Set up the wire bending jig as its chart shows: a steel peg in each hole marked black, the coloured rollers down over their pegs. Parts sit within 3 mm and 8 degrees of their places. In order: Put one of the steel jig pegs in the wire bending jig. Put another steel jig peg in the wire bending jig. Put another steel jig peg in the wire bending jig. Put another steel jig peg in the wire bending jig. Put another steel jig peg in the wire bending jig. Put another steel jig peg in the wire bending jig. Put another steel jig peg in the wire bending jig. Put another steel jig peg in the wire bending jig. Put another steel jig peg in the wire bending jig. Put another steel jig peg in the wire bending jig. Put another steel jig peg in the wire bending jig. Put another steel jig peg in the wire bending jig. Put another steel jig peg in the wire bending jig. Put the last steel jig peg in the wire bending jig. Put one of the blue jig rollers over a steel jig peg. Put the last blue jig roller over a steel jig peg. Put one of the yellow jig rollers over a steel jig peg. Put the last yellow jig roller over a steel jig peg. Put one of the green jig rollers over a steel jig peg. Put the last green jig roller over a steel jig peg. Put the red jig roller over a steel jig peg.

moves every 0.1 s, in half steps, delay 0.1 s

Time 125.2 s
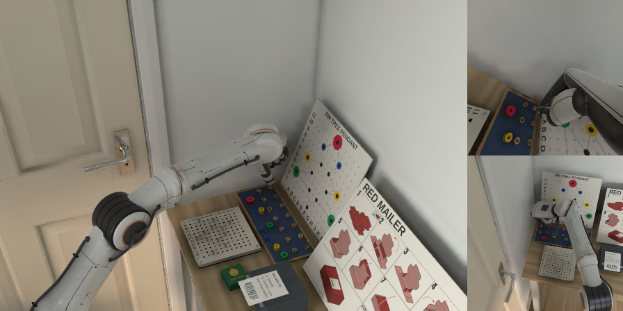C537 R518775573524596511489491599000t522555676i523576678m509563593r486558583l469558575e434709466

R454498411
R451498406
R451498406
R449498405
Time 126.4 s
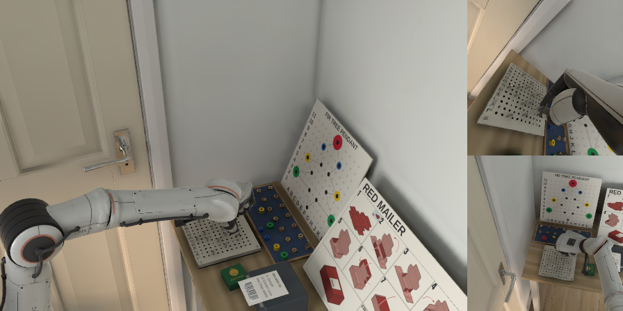C537 R495779529524596511489491599000t522555676i523576678m509563592r486559582l469559574e405689438

hold
hold
hold
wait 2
R500500498500500502500
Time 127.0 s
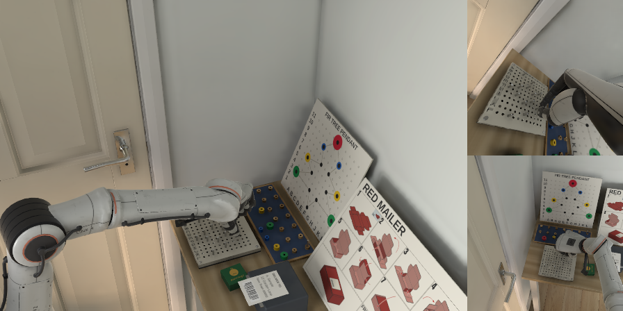C537 R495779529523597511489492599000t522555676i523576678m509563592r486559582l469559574e405689438

R502504499
R504506501501500502500
R503506503501500502500
R501504502
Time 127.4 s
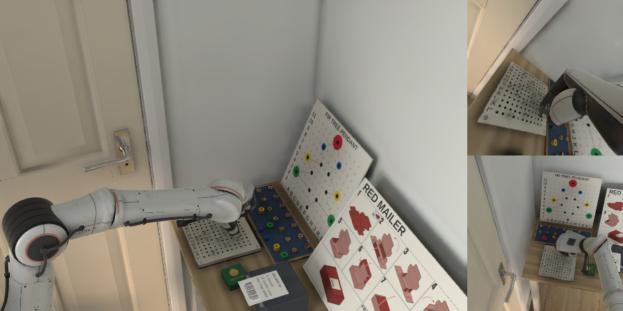C537 R496780529522597511489491599000t522555676i523576678m509563592r486559582l469559574e407690439

R500504500
hold
R499504498
R499504498
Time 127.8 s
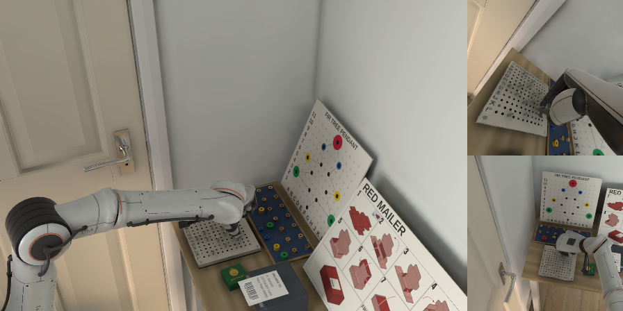C537 R496781530522597511489491599000t522555676i523576678m509563592r486559582l469559574e407690439

R498504500
R500502500
hold
hold
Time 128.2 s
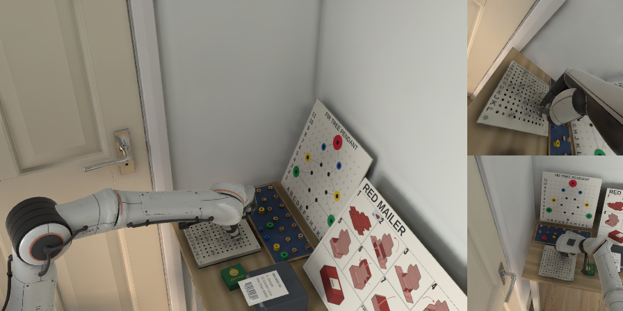C537 R496782530521597511489491599000t522555676i523576678m509563592r486559582l469559574e408690439

R499498498
hold
Rt500503499i500497499
R500500500t500499500i500499500
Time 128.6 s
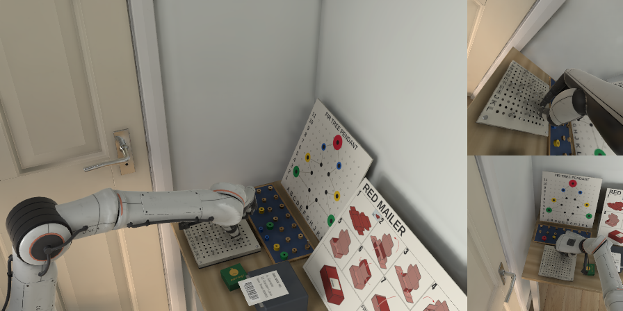C537 R496782530521597511489491599000t521555676i523576678m509563592r486559582l469559574e408690439

Ri500501500
R499500498t500499500i500502500
R499496498t500498500i500503500
R499486498t500497500i499503500
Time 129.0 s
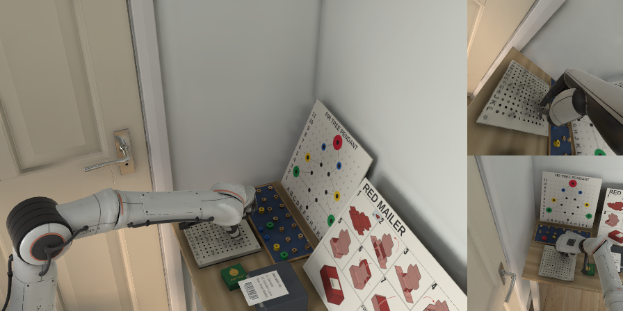C537 R496782530521597511489491599000t521553676i523578678m509563592r486559582l469559574e408690439

R498476500i499505500m500500501r500500501l500499501
R498470500m500498505r500499503l500500504
R509470498500502500500m500497506r500496505l500500505
R529472493500506500500m500500504r500498508l500499505
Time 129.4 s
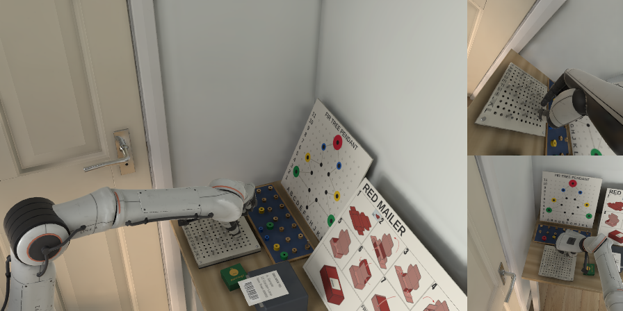C537 R497777530522597511490491599000t521550676i522583678m509561596r486558585l469558577e406690438

R554480488500512500500m500500503
R578492484500516500500m500500503r500501505l501497505
R593500481500520498500t500499500m499500503r500500503
R601500481499522498500m499500503l501499504
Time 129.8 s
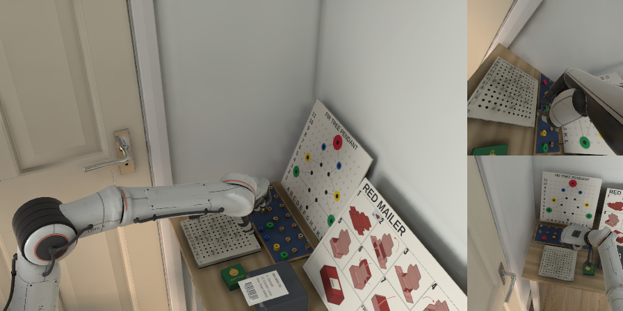C537 R510774527522597509499491600001t521550676i522583678m509561600r486557592l469556582e414692441

R604498480499522498500m500500503r500500501
R606498480501522496500m500500503
R597498482501522494500m500501503
R578500484501518496500
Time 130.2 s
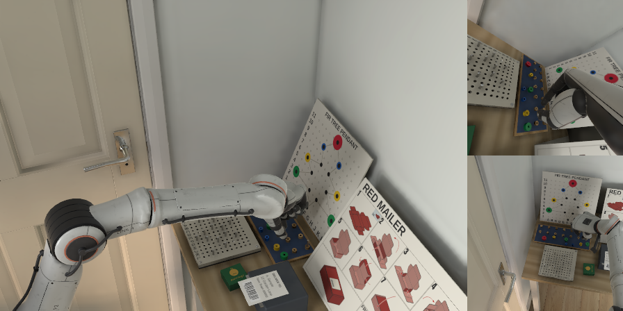C537 R536775522524597504518492598002t521549676i522583678m509561604r486557593l470556585e427697445

R554502488501512496500
R533506492499508496500m500500501
R513506497
hold
